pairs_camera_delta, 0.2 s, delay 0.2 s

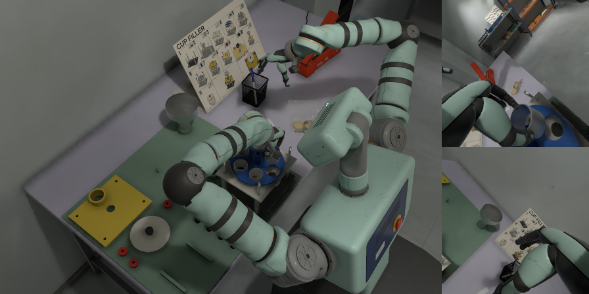R 162 -216 1328, 1 63 78, -78 -47 40, 81, tips 13 -10 103, 18 89 104, 3 90 105. L 156 9 1281, 1 63 78, -62 61 -49, 26, tips 12 -12 104, 13 -63 105, 6 -37 53. Base. Camera 1993, -1 -63 -78

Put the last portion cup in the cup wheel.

R: position x=+0 y=+0 z=+1 rotation rx=+0.0 ry=+0.1 rz=+0.0 | L: position x=+6 y=+34 z=+29 rotation rx=-0.4 ry=+0.2 rz=+0.0 grip=-15 thumb thumb_x=+2 thumb_y=-12 thumb_z=-1 index index_x=+1 index_y=+12 index_z=-2 middle middle_x=+0 middle_y=+0 middle_z=+0 | base forward=+0 left=+0 turn_left=+0.0
